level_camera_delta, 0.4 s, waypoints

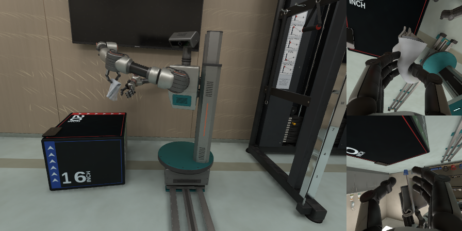R -406 312 1557, -28 57 -77, 94 0 -34, 36, tips 0 -28 145, 23 26 146, 0 26 146, -23 26 146. L -445 176 1373, 0 100 0, 91 0 42, 16, tips 0 16 145, 23 -15 147, 0 -17 147, -23 -15 147. Base. Camera 944, 2 29 96, 100 -6 0

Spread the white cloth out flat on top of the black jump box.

R500500500500500500501t500500500i500500500m500500500r500500500 L501499500500500500497t500498500i500501499m500501499r500500500 B501496582
